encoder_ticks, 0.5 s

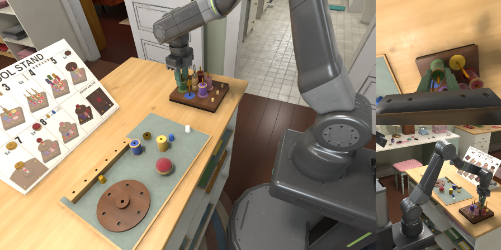R joints 5 40 78 -1 63 6, 576 -127 73, 1 0 -100, -19 -98 0, 30. Torso joints 417. Base. Camera 225 498 541, 34 -62 -71, -90 -42 -6
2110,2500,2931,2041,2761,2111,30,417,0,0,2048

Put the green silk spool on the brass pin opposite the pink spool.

2110,2502,2930,2038,2765,2112,41,417,0,0,2048
